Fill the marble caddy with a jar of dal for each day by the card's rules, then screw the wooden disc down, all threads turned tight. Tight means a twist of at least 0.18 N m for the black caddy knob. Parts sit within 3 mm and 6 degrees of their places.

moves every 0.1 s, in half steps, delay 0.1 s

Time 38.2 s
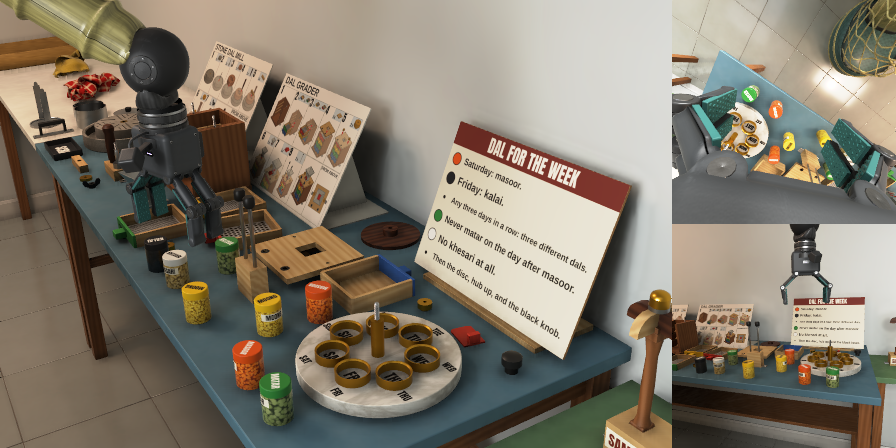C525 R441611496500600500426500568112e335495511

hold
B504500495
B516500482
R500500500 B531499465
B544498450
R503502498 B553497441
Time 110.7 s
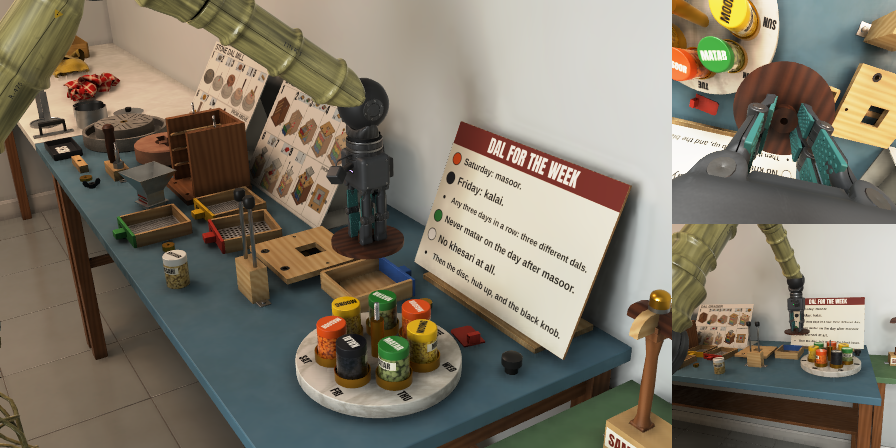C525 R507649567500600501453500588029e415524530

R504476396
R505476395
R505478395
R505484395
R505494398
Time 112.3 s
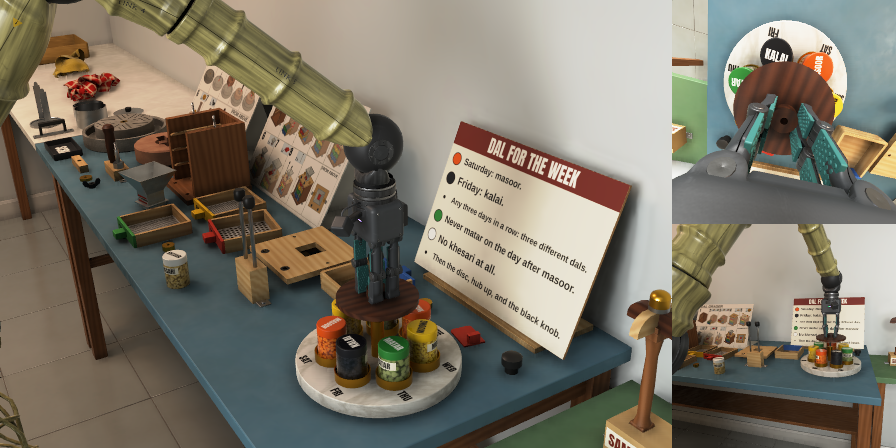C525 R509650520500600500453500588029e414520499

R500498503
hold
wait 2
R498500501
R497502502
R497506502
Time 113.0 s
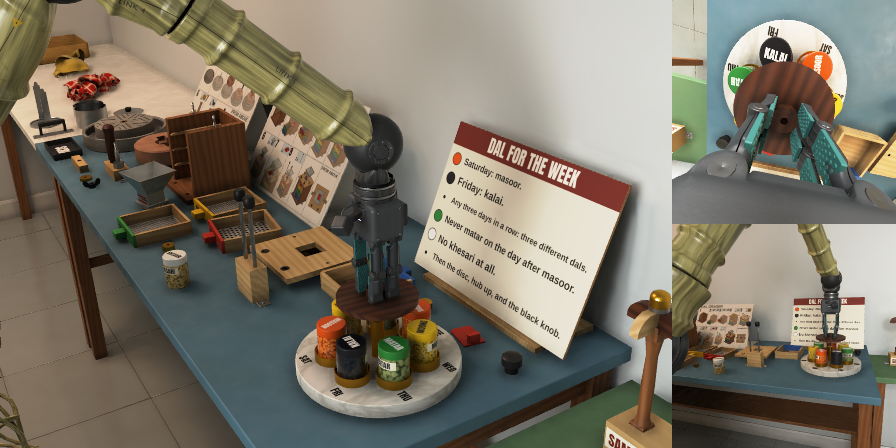C525 R509650520500600500453500588029e414520499

R498508501
R498510501
R498510501
R498508501
R500508500
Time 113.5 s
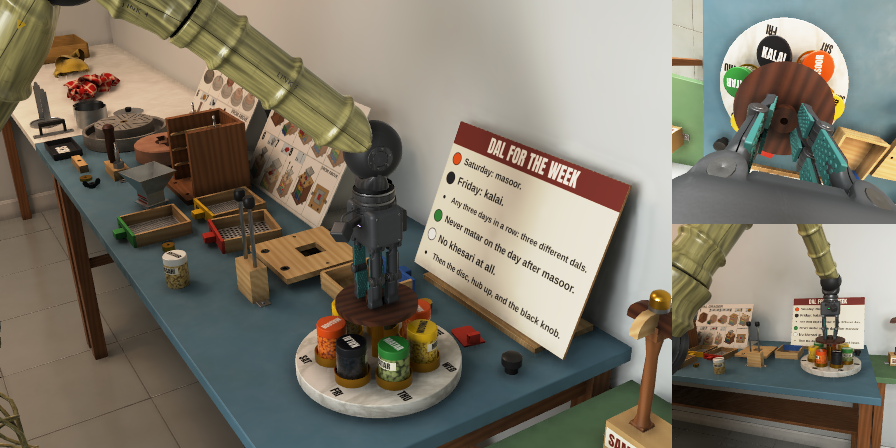C525 R509653520500600500453500588029e415521500

R500508500
R500510500
R498508501
R498508501
R498508501
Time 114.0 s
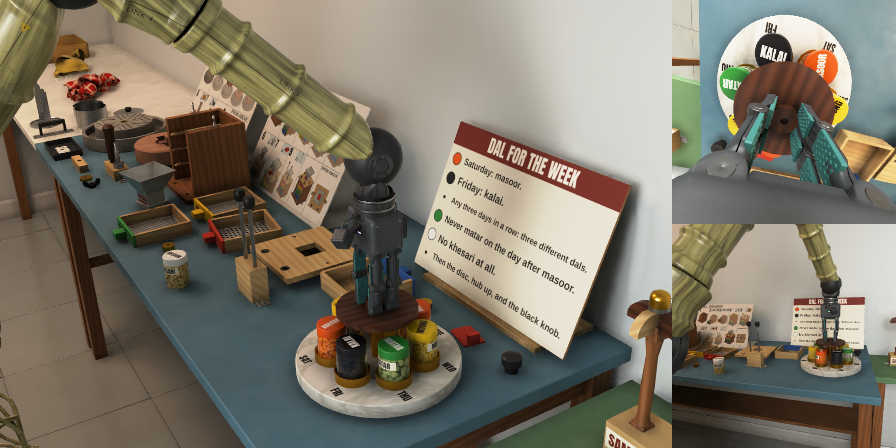C525 R509655520500600500453500588029e416522500

R500510500
R500510500
R498510501
R498508501
R498508501
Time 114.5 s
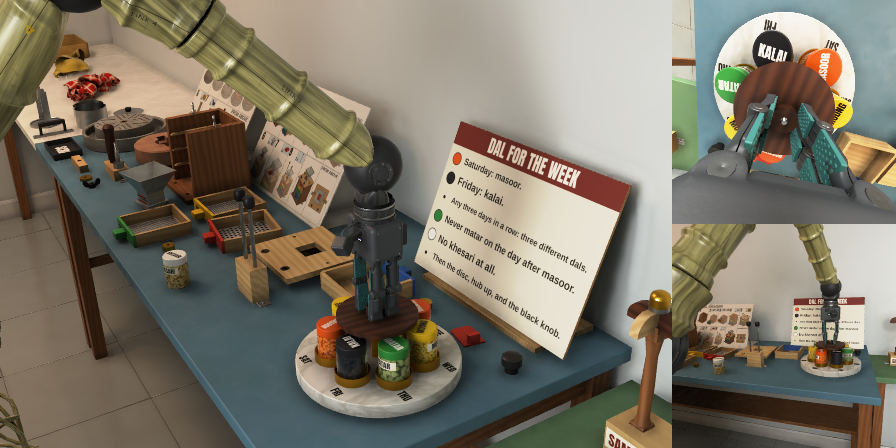C525 R509658520500600500453500588029e418523500

R500508500
hold
R500504500
hold
hold
R500500500
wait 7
R500500500500500500527
hold
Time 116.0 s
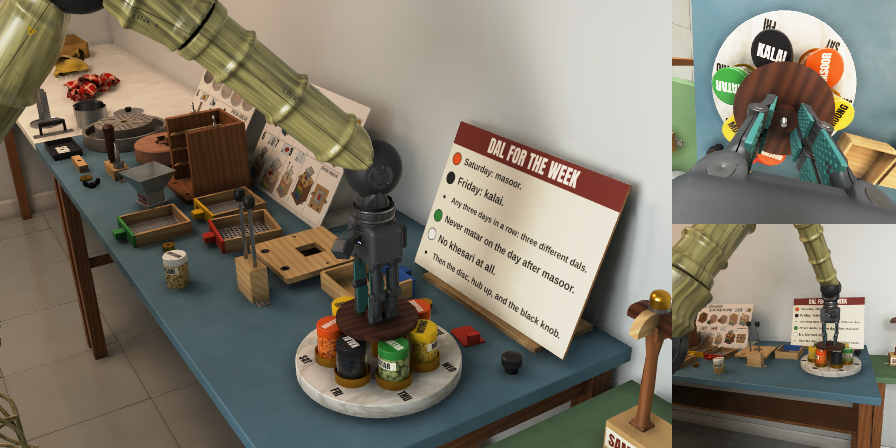C525 R509659520500600500453500588029e418524500

R500502500
hold
R500494500
R507472500
R519454499500498500500
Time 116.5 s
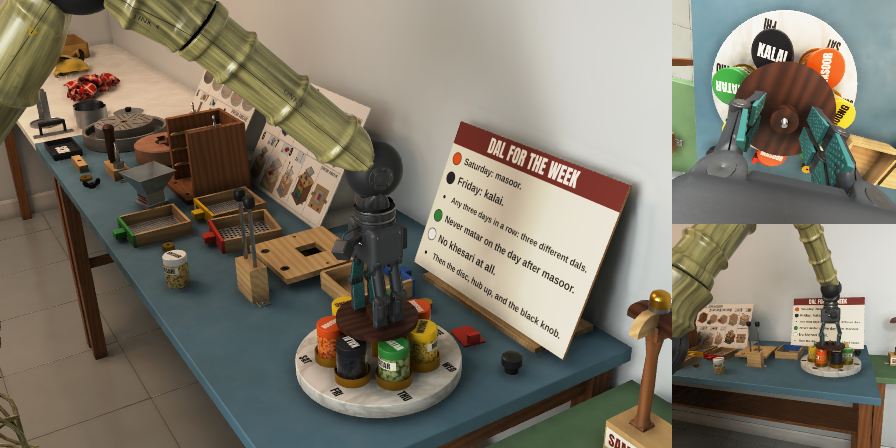C525 R509659520500600500453500588056e418524500

R545454497500490500500
R565470495500480500500
R570486491501470502500
R561496493500464500500
R554500496500462500500
